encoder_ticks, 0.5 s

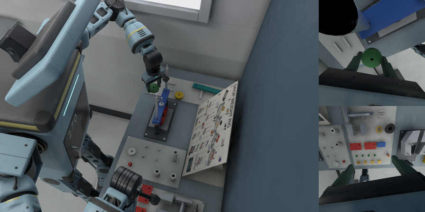R joints 83 62 -76 132 86 -95 68, 320 -260 254, 0 0 -100, 0 -100 0, 110. L joints 89 74 -111 118 73 -66 -2, 325 381 105, 0 0 -100, -77 -64 -1, 55. Torso joints 519. Base. Camera 432 -503 1182, -5 58 -81, 100 9 1
2990,2757,1182,3545,3026,964,2826,110,3062,2894,780,3391,2879,1300,2022,55,519,0,0,2048

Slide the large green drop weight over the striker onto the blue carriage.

2989,2757,1181,3545,3025,965,2825,110,3163,2827,822,3540,2947,1168,2203,44,519,0,0,2048
